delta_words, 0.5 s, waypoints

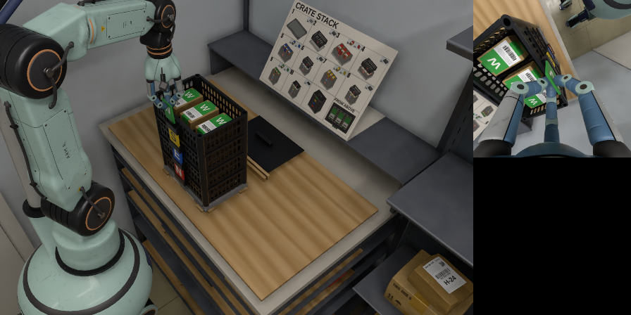R -184 716 905, 0 100 0, -94 0 35, 1, tips 0 -8 146, 10 5 147, -6 2 146. Base. Camera 1091, 0 71 70, 100 0 0

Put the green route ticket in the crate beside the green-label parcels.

R right 3 down 7 away 5 tipnear 3 cw 1 tipleft 2 close 1t500508496i487492492m512496493
